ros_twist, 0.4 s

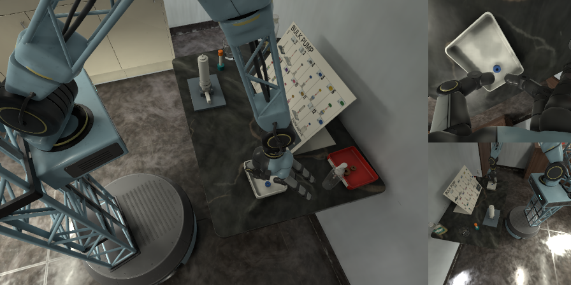R 521 -351 792, 6 -8 -99, 59 -80 10, 18, tips 0 -22 158, 30 124 157, 0 19 160, -30 125 157. Camera 202 -561 1551, 27 48 -83, 84 -54 -4

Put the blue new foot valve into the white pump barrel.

twist: {linear: {x: -0.005, y: -0.001, z: -0.063}, angular: {x: 0.00, y: 0.00, z: 0.00}}
gripper: {position: 0.018}
thumb: {thumb_x: 0.000, thumb_y: 0.000, thumb_z: 0.000}
index: {index_x: 0.000, index_y: 0.000, index_z: 0.000}
middle: {middle_x: 0.000, middle_y: 0.000, middle_z: 0.000}
ring: {ring_x: 0.000, ring_y: 0.000, ring_z: 0.000}
